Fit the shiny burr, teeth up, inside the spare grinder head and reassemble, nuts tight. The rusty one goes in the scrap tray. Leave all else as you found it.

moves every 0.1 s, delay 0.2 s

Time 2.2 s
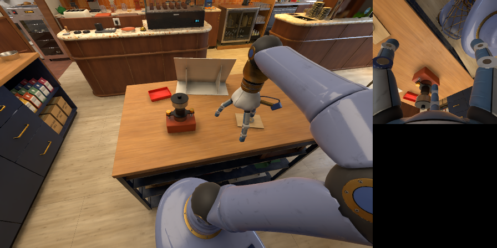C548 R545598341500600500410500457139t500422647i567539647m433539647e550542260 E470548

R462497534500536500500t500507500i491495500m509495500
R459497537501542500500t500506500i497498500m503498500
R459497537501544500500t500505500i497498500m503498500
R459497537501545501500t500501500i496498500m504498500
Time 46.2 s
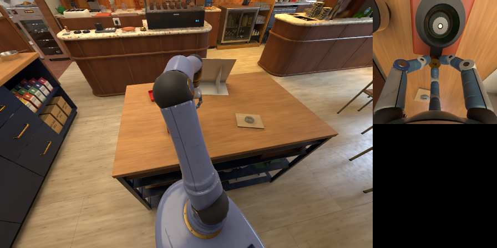C548 R506628394500600500516500599019t500482646i515509646m485508646e491548316 E470548

R500500500
hold
R501498500
R500491500i487489492
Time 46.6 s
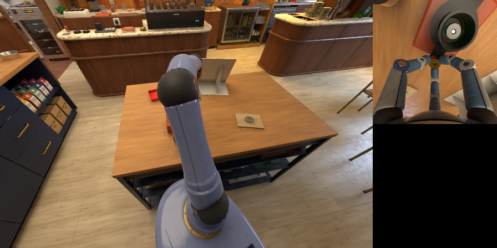C548 R507628394500600500488500599019t500482646i515509645m485508646e493547316 E470548

R500482500
R502477500
R505478502
R515489508
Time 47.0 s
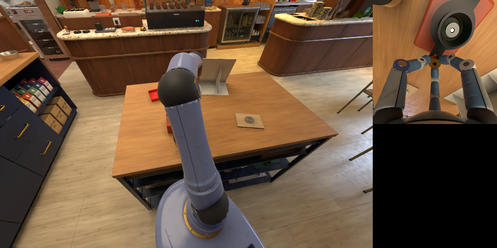C548 R507623394500600500488500599019t500482646i515509646m485508646e494546315 E470548

R526505513
R537521518
R542532520500501500500
R544541521e511523533
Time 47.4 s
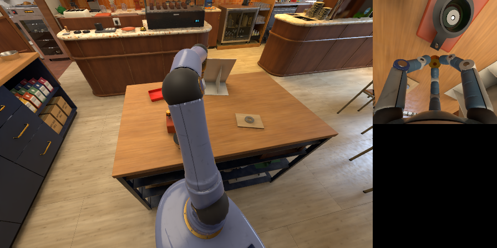C548 R513620397500600500488500599019t500482646i515509646m486508646e496548318 E470548

R542545519
R538549517501501500500
R532549514
R521543510
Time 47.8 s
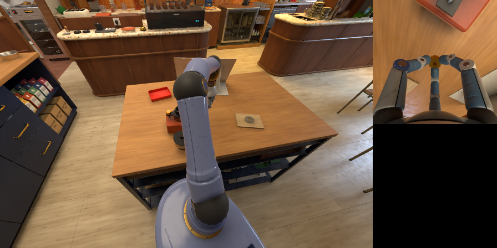C548 R533639406500600499489501599019t500482646i515509646m486508646e503560335 E470548

R511534505
R504523501
R501514500
R499506500
